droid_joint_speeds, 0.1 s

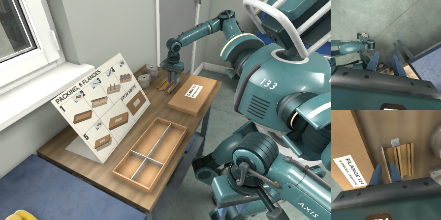R joints 60 110 -77 120 91 -72 -40, 261 -491 60, 0 0 -100, 77 -63 0, 24. L joints 90 79 -73 133 102 -102 -34, 310 298 180, 0 0 -100, 100 0 0, 36. Torso joints 255. Base. Camera 515 497 679, -16 -76 -63, -98 21 0

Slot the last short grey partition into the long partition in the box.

[-0.11, -0.11, -0.17, -0.08, -0.14, 0.24, 0.05, 0.78, 0.00, 0.01, 0.00, 0.00, 0.00, 0.00, 0.00, 0.67, 0.000, 0.000, 0.000, 0.00]
